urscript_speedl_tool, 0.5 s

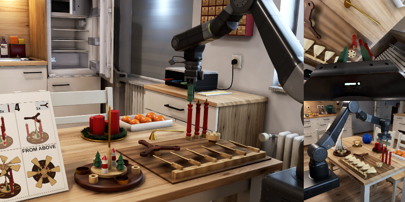R 170 259 1486, 0 100 0, 24 0 97, 40. Base. Camera 449, 1 18 98, 100 -3 0

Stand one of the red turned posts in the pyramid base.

speedl(in_tool([0.001, -0.001, 0.108, 0.00, 0.00, 0.00]), a=5)
rq_move(187)
set_base([0.000, 0.000, 0.000])
